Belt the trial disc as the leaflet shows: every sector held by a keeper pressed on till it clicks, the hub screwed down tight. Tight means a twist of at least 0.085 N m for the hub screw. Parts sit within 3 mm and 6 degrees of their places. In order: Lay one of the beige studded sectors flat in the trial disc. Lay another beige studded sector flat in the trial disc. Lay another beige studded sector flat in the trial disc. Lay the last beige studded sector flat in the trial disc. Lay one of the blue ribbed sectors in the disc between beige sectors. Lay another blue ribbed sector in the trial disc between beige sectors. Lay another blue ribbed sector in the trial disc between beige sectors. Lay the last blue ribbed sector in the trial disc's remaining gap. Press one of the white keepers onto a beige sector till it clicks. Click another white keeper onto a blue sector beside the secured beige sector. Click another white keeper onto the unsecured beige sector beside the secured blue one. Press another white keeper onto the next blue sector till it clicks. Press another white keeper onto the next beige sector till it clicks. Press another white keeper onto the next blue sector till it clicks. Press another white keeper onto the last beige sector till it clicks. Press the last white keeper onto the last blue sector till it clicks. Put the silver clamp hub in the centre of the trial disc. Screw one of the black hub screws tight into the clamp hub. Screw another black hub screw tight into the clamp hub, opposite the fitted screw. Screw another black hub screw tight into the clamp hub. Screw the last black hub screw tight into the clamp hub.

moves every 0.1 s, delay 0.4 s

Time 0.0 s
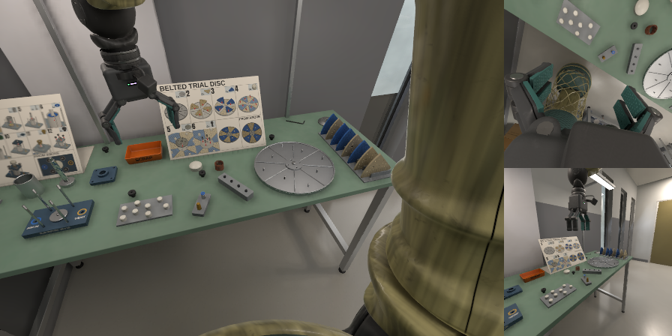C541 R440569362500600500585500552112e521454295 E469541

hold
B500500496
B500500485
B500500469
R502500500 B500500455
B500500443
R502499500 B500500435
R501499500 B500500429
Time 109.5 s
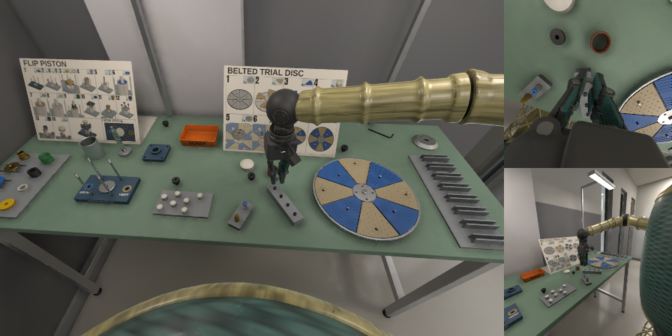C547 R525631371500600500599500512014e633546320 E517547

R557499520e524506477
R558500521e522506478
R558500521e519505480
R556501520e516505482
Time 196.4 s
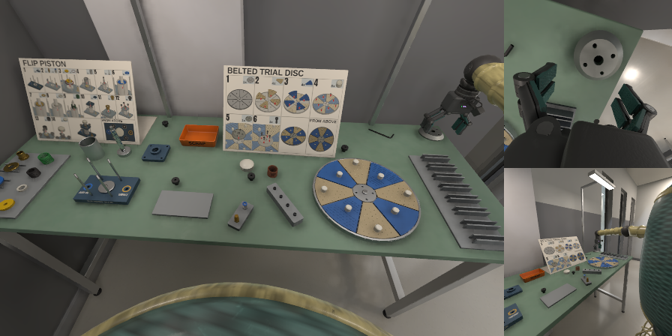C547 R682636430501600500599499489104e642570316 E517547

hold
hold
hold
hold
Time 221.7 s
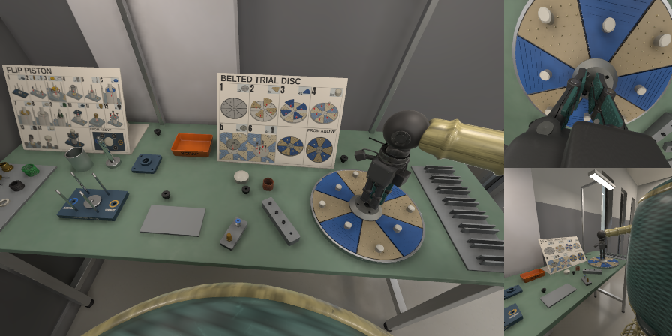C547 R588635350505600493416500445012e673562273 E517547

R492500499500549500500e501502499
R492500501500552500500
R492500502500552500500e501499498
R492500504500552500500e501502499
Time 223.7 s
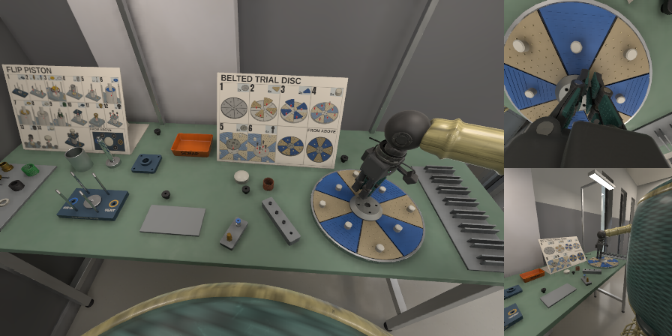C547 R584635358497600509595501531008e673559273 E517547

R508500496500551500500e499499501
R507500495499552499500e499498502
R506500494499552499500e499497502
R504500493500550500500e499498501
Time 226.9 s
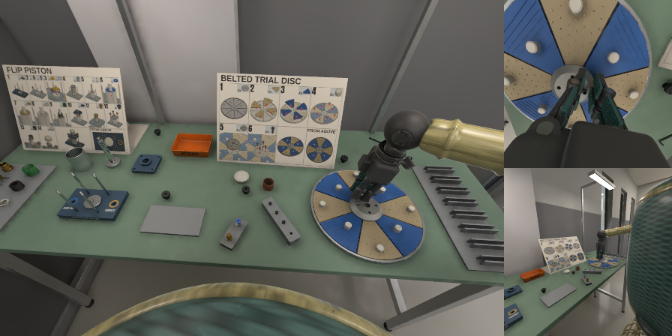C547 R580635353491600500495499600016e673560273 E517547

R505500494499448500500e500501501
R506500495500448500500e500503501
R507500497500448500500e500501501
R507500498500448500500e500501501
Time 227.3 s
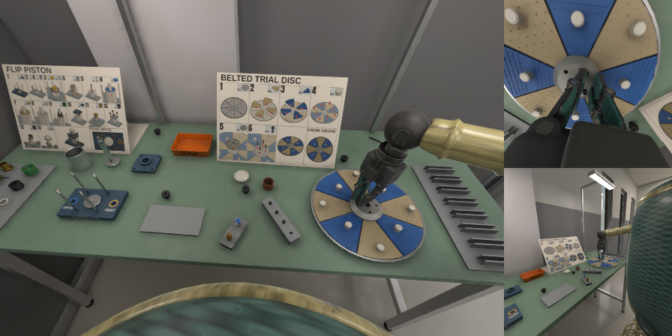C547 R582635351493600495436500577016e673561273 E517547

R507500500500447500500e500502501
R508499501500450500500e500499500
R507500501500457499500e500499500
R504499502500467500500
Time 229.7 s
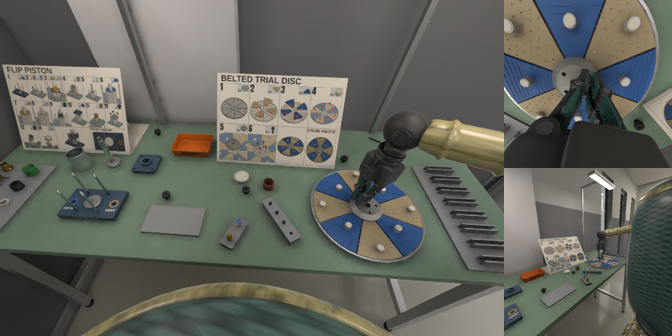C547 R580636353491600498477500597008e673562273 E517547

R505500506500550500500e500497499
R506500505500550500500e500497499
R507500504500550499500e500498500
R507500502500550499500e499497501
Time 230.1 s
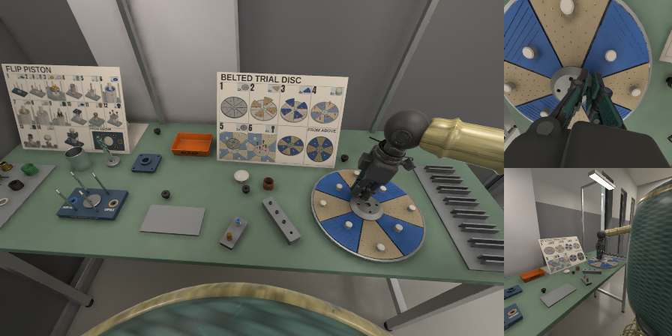C547 R581635357492600506557500582008e673560273 E517547

R508500501499550500500e499498501
R508500499499550500500e499498501
R508500498499550499500e499498502
R507500496500550499500e499497501
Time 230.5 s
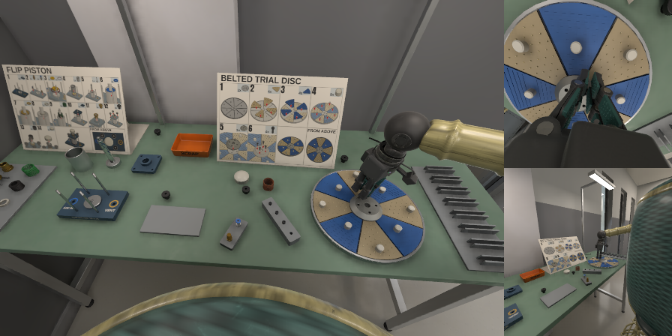C547 R584636358497600509595500531008e673559273 E517547

R507500495500551500500e499496500
R506500494499552500500e499498502
R505500493499552500500e499498502
R503500492499550500500e499497501
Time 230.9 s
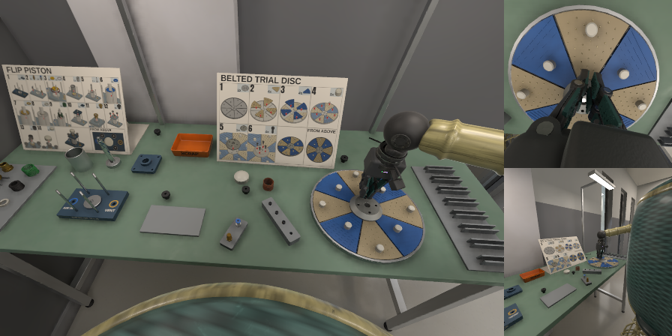C547 R587635358503600509591501458008e673558273 E517547

R502500493500543500500e499499501
R500500494500533499500e500499501
R500500496499518499500e500499501
R499500499499505500500
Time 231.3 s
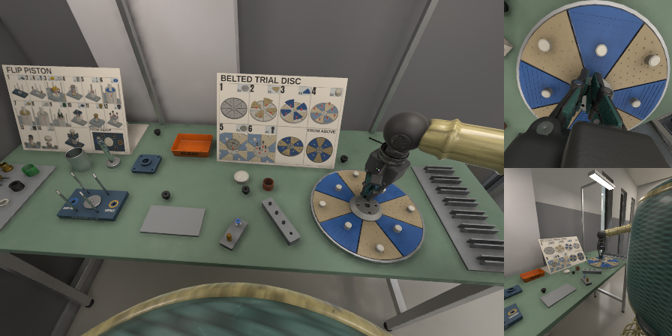C547 R589635356507600504536501407008e672557273 E517547

hold
hold
R499499500500499500515
R499498500500495500508
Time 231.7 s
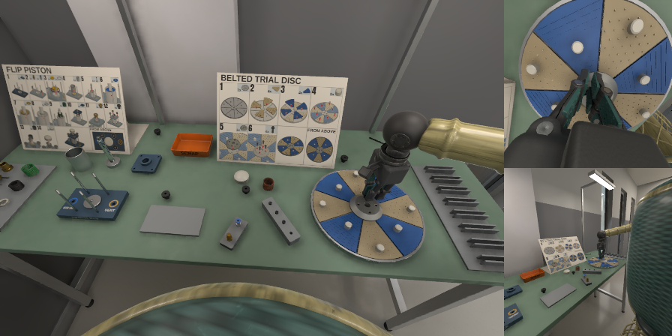C547 R590635354509600501506501400008e672557273 E517547

R499499502500484500500
R499500504500471500500e501502499
R497500506500459500500e501503499
R496500507500452500500e501503499
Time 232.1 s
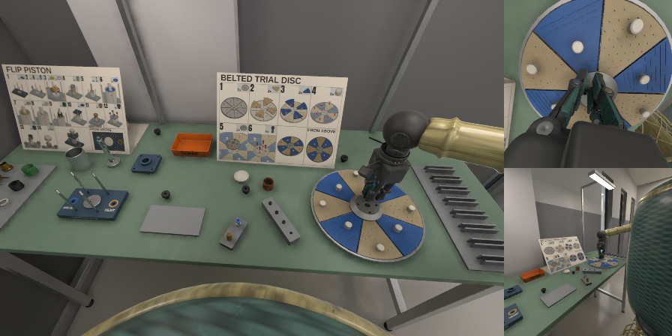C547 R590635354509600502509501400023e672557274 E517547

R495499507500448500500e501503499
R493499506500448500500e502502498
R492500504500448500500e501502499
R492500502500449500500e501501498
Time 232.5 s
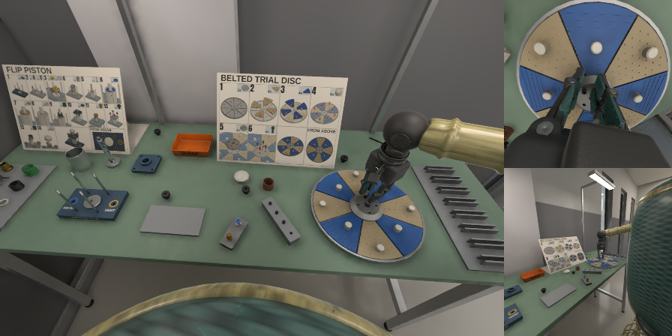C547 R589635356507600506561500421021e672557273 E517547

R492500501500450500500e501503499
R491500499500450501500e501504499
R492500498500450501500e501503499
R493501496500450500500e501503499
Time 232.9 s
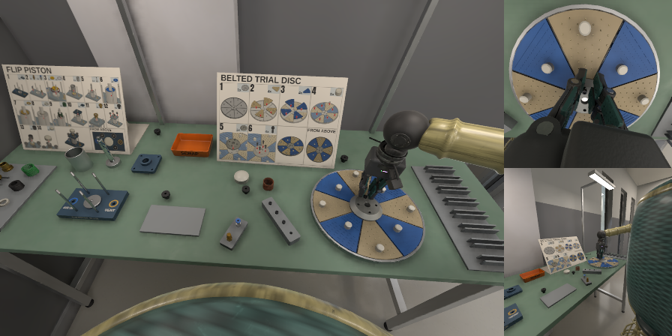C547 R586635358501600509599500485016e672558273 E517547

R493500496501450500500e500503500
R494499494500450500500e500503500
R495499493500450500500e500502500
R497500493500450500500e500501500
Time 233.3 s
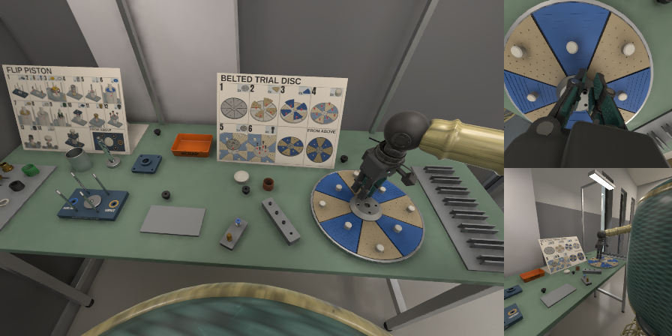C547 R583636357495600507583500556016e673560273 E517547

R498500492500450500500e500501500
R500500492500450500500e500502500
R501500492500450500500e500505501
R502500493500450500500e500503501
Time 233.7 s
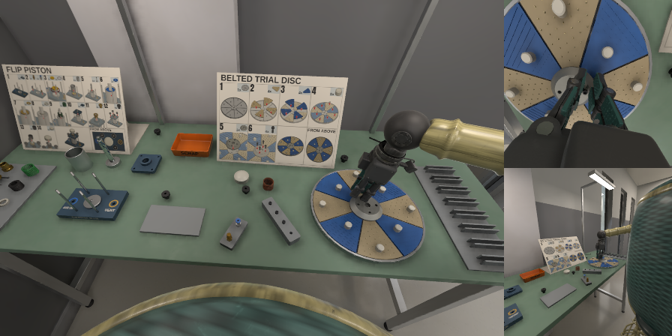C547 R581635355492600503524500597016e673560273 E517547

R504501493500450500500e500500500
R505500494500448500500e500500500
R506499495499448500500e500501501
R507500497499448500500e499503503
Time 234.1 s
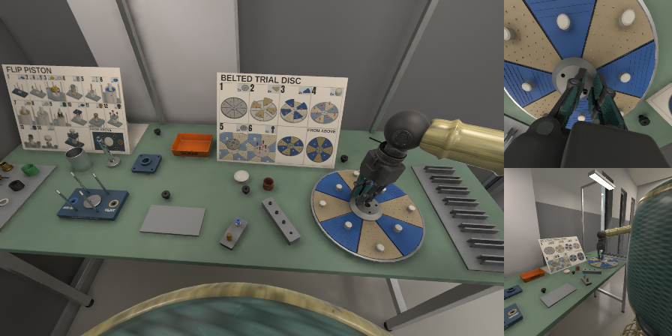C547 R581636351493600497452499588016e673562273 E517547

R507500498500448500500e500503501
R508500500500447500500e500501501
R507500501500450500500e499498501
R506500502500457500500e499499501
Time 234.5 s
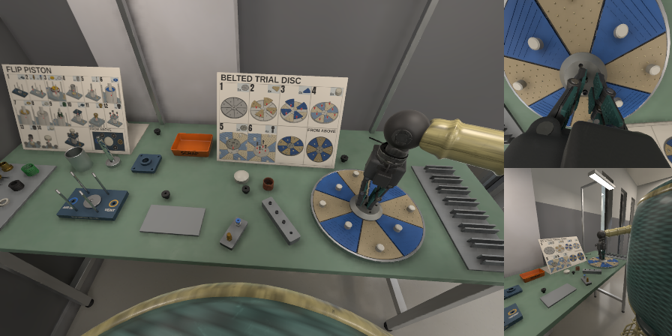C547 R584636349498600492402500519016e673563273 E517547

R504500502500467500500e500501500
R502499501500482500500
hold
hold
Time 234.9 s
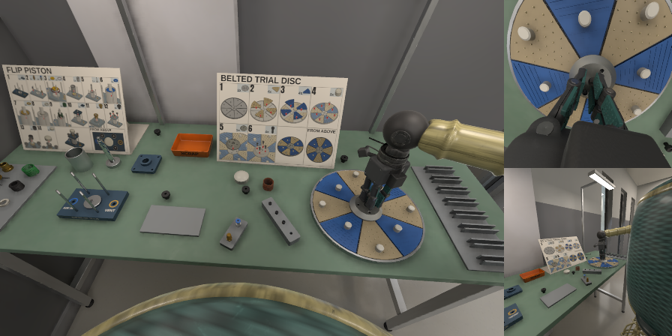C547 R587635350504600493412500453016e673562273 E517547

R499500500501502499484
R499500500501505500500
R497499499500516500500
R495500498500529500500e500500500
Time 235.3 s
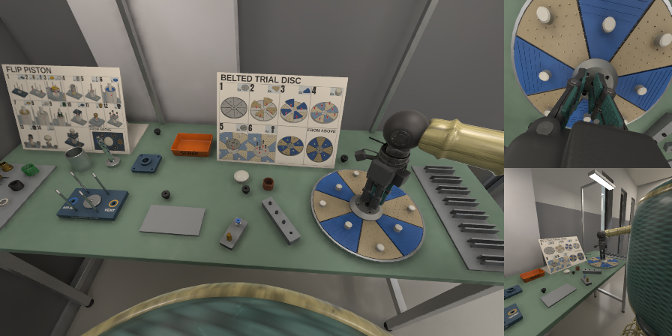C547 R588635350505600493417500444016e673562273 E517547

R493500499500540500500e500503501
R492500499500549500500e500501500
R492500501500552500500e500500500
R492500502500552500500e500499499
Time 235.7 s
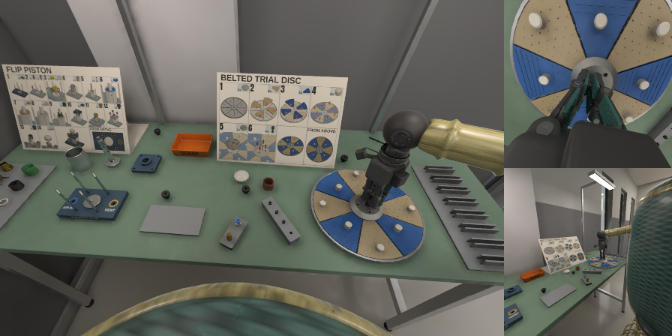C547 R587635349503600493406500465008e673562273 E517547

R492500504500553500500e500499500
R493500505500553500500e500501500
R495500506500552500500e501498498
R496500507500551500500e501498498
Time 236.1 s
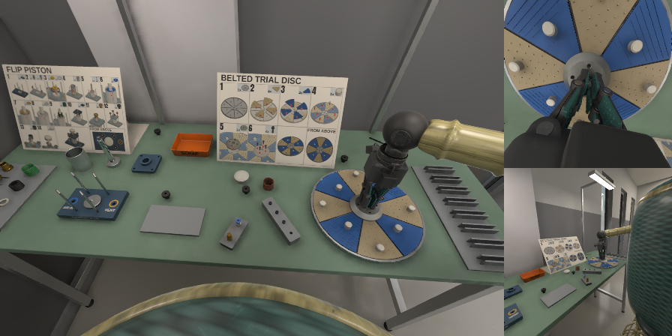C547 R583636349497600493407500537008e673562273 E517547

R498500508500550500500e501499498
R499500508500550500500e501498498
R500500508500550500500e500497499
R502500508500550499500e501496498
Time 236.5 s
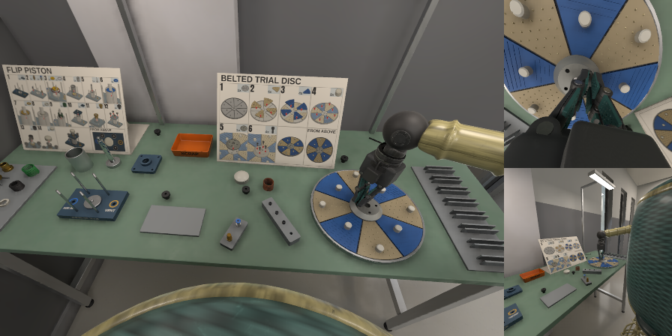C547 R581635352492600497459500591008e673562273 E517547

R503500507500550499500e500498500
R505500506500550499500e500499500
R506500505500550500500e500496499
R507500504500550500500e500495498
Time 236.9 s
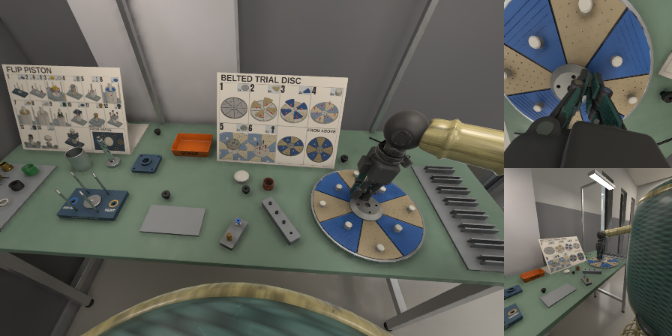C547 R580635355491600503532500595008e673560273 E517547

R508500502500550499500e500497499
R508500501500550499500e499498501
R508500500500550499500e499498502
R508500498499550500500e499497501
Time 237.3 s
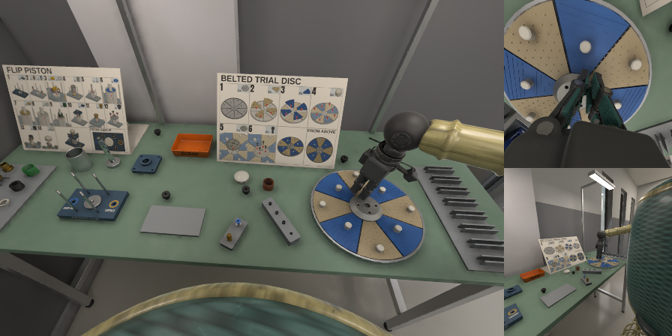C547 R583635358495600508588501548008e673559273 E517547

R508500497499551500500e499497501
R507500495500551499500e499497501
R506500494500552499500e499499502
R505500493499552500500e499500502
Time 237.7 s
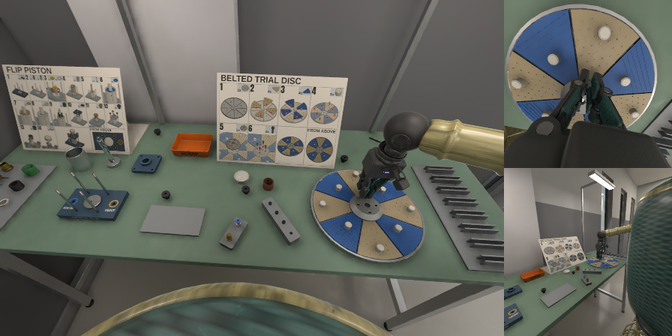C547 R586636358501600509597501476008e673559273 E517547

R504500492499550500500e499499502
R502500493500543500500e499498501
R501500494500533500500e499497500
R500500497500518500500e499499501
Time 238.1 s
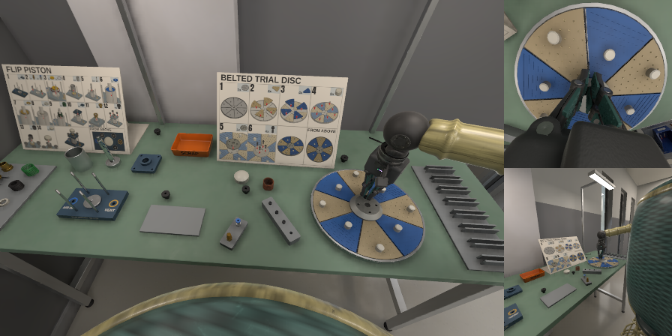C547 R589636356507600505545501411008e672558273 E517547

hold
hold
hold
R500499500500499500515
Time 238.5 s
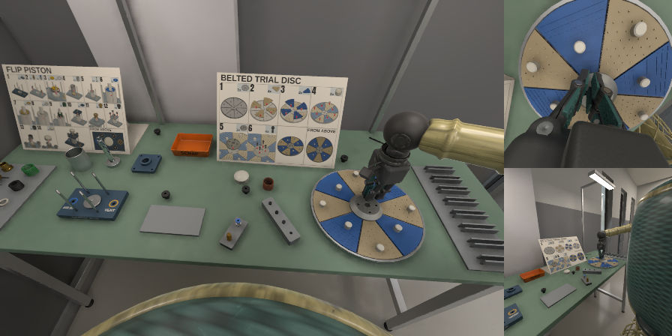C547 R590635354508600502507501400008e672557273 E517547

R499498500500495500508
R499498502500484500500
R498500505500471500500e500500500
R497500507500459500500e500502500
R496500507500452499500e500505501
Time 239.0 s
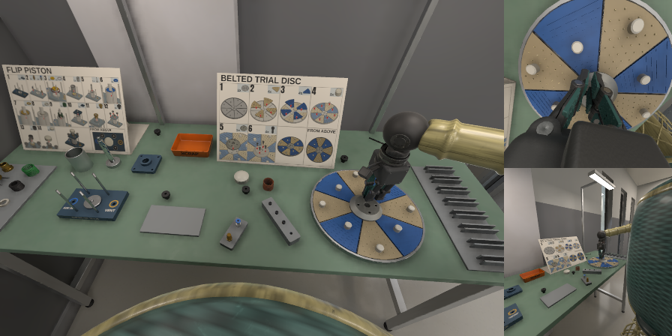C547 R590636354508600502508501400014e672557273 E517547

R495500506500449500500e501503499
R493500505500447500500e501503499
R492500504500448500500e501502499
R492500502500449500500e501502499
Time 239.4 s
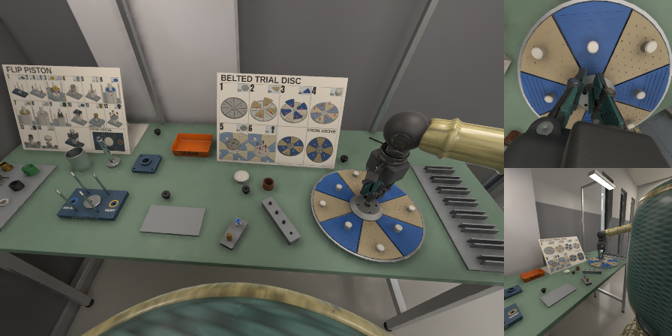C547 R589635357507600506560501420016e672558273 E517547

R492500501500450500500e501503499
R492499499500450500500e501503499
R492500498500450500500e501503499
R492500497500450500500e501501499
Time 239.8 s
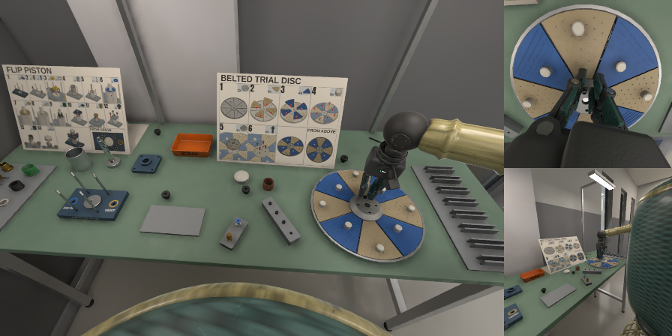C547 R586635358502600509597500476016e673559273 E517547

R493500495500450500500e501503499
R494499494500450501500e501501498
R495500494500451501500e501502499
R497500493500451500500e500504501
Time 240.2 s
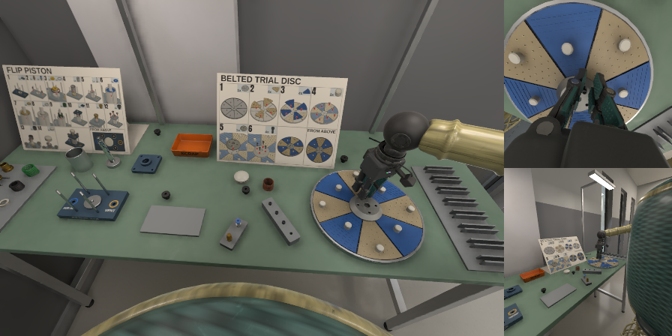C547 R583636358496600508588500548016e673560273 E517547

R498500492500450500500e500504501
R500501492500450500500e500502500
R501500492500450500500e500501500
R502499493500450500500e500503501
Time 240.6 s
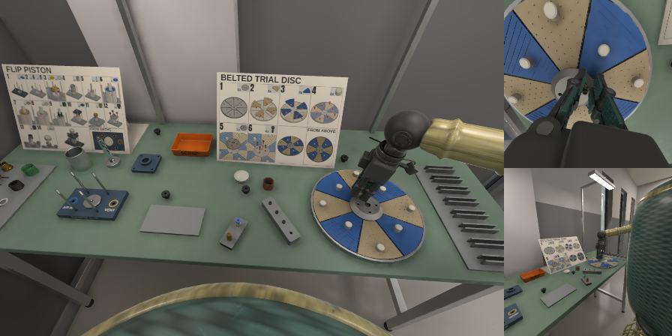C547 R581635355491600503532500595016e673561273 E517547

R503500493500450500500e500503501
R505501494500448500500e500502501
R507500495500447500500e500500500
R507499497500448500500e499499501
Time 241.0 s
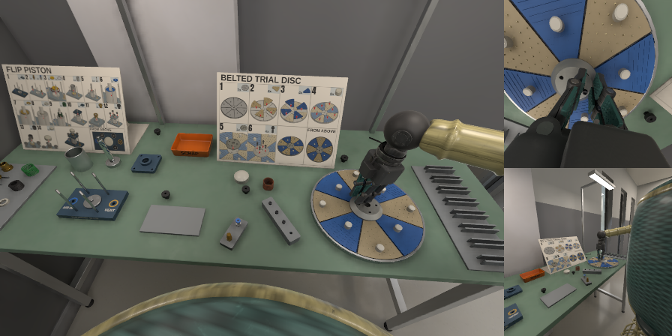C547 R581635352492600497460500592016e673562273 E517547

R507499498500448500500e499499501
R507499500500448500500e499500502
R507500501500450499500e500500501
R506501502500456499500e500500501
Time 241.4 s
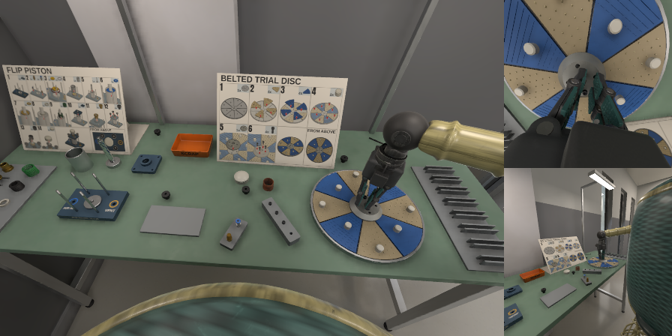C547 R584636349497600493407500538016e673562273 E517547

R505500502500466500500e500501500
R502499501500482500500
hold
hold
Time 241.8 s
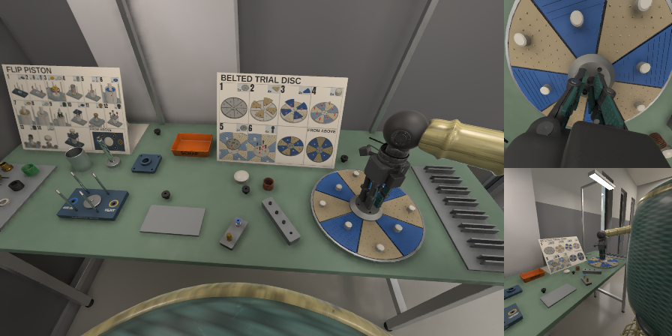C547 R587635349503600493406501465016e673562274 E517547

R499500500500502500484
R499500500500505500500
R498500499500515500500
R496500499500528500500e500501500
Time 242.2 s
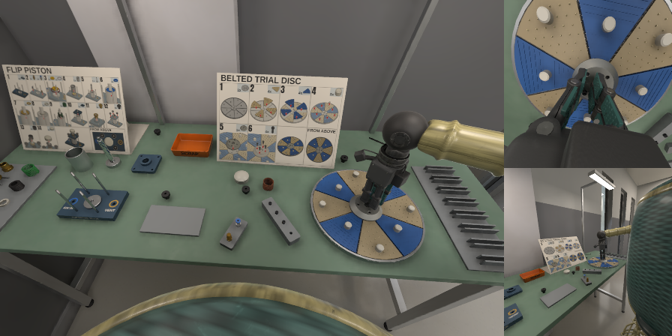C547 R588636350505600494417501444016e673562273 E517547

R493500499500541500500e500501500
R492500499500549500500e500501500
R492500501500553500500
R492500502500553500500e500501500
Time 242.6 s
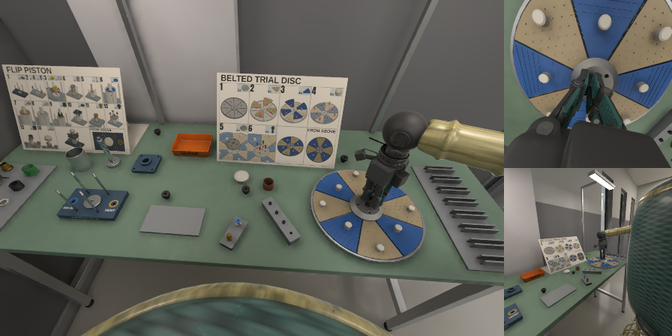C547 R587636350504600493409500458008e673562273 E517547

R493500504500552500500e500503500
R493500505500551500500e500499499
R495500506500551500500e500499499
R496500507500551500500e500499499
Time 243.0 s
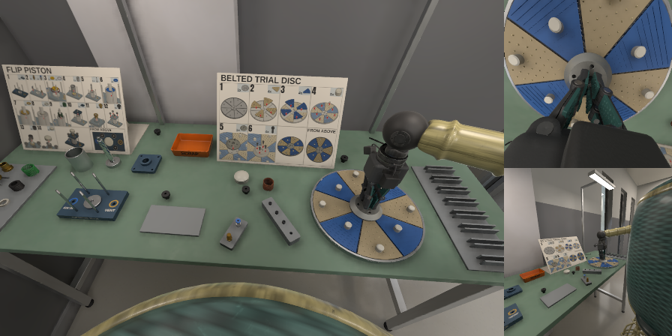C547 R584636349498600492404500528008e673562274 E517547

R497500508500551500500e500496499
R499500508500551500500e500498499
R501500508500551500500e500499499
R502500508500551499500e500499500
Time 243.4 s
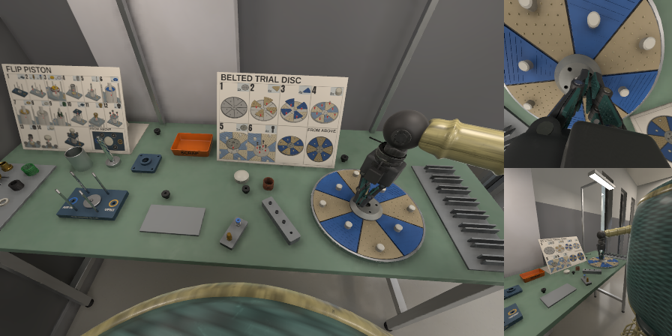C547 R581636351492600496450500587008e673562273 E517547

R503500507500551499500e500496499
R505500507500551499500e500495499
R506500506500551499500e500497500
R507500504500550499500e500497500
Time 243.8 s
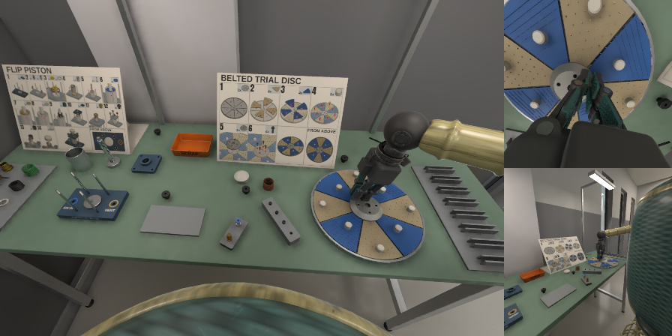C547 R580636355491600502523500597008e673561273 E517547

R508500503500550500500e500496499
R508500501500550500500e500496499
R508500500500551499500e499499502
R508500498499551499500e499499502
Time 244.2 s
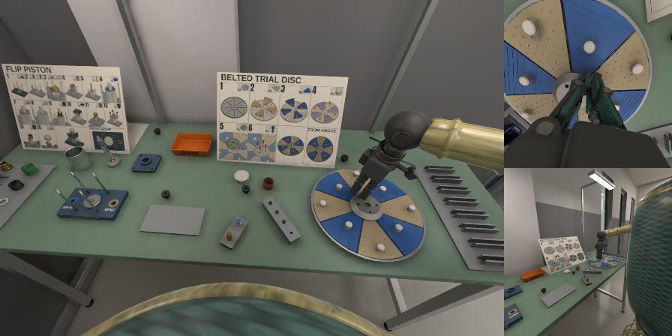C547 R582636358495600508584500555008e673559273 E517547

R508500497499550500500e499498501
R507500496500549500500e499499501
R506500495500546499500e499499502
R504500495500542499500e499498502
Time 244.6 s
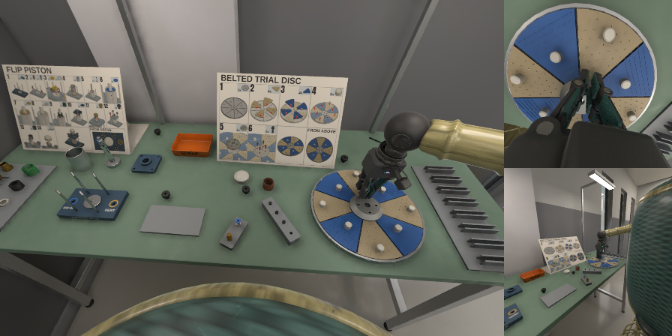C547 R586636358502600509597501474008e673559273 E517547

R503500495499535500500e499498501
R502500495500530500500e499500501
R501500496500526500500
R501501497500521500500
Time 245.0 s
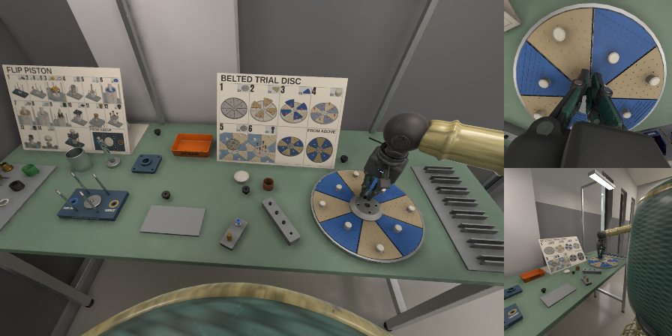C547 R589636357506600507564501423008e672558273 E517547

R500501498499512500500
hold
hold
R500500500500499499514
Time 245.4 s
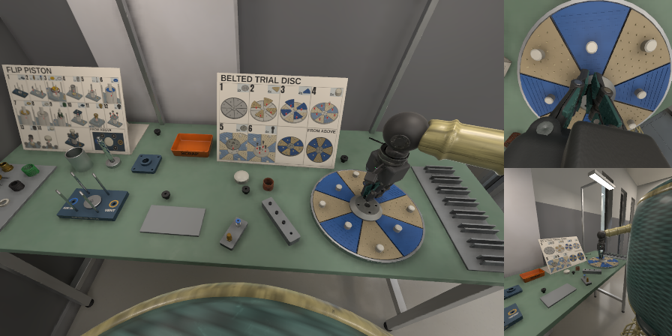C547 R589636355508600504527501404008e672558273 E517547

R500499500500498500508
R500499501500492500500
R499499502500487500500
R498499503500483500500e500501500
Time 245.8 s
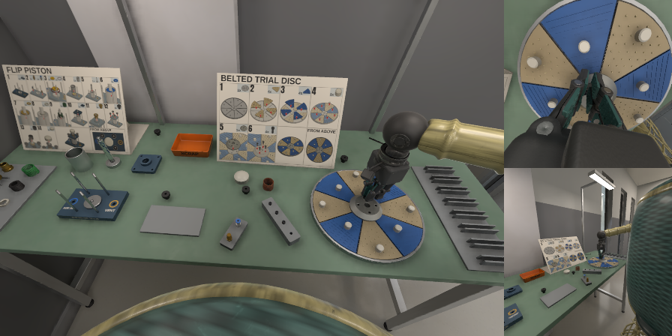C547 R590636355508600502520501402008e672557274 E517547

R498500503500482499500
R498500503497483497500
R498500503495485495500
R498500502496491496500e495500511
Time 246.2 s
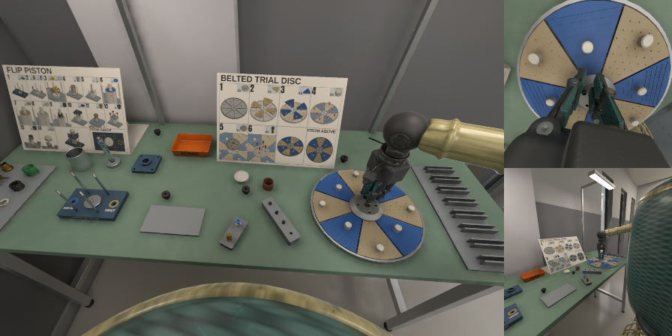C547 R589635356508600504537501407017e672557273 E517547

hold
hold
R500500500
R499500501500500500483
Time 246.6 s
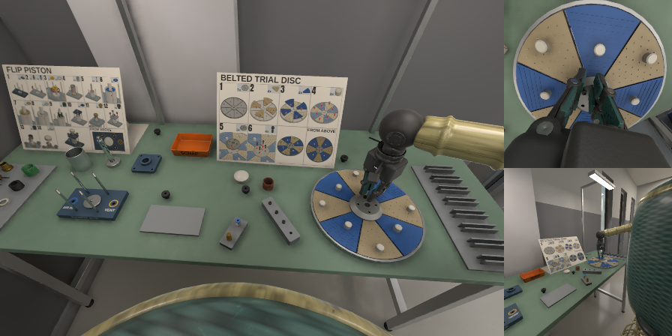C547 R589635357512599501554494416017e670556278 E517547

hold
R500501500
hold
R500502500
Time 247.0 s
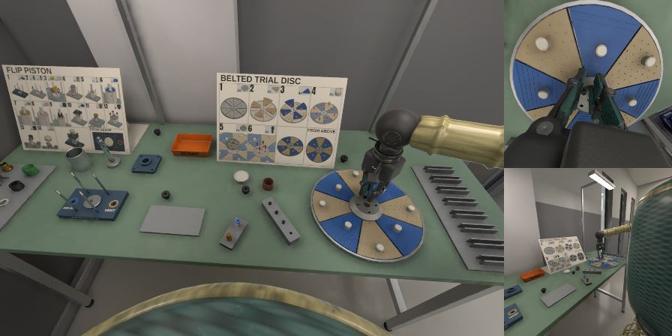C547 R589636357512599501555494417017e670557278 E517547

R500506500
R500511500
R500515500
R500519500500501499500
R500520499500503499500
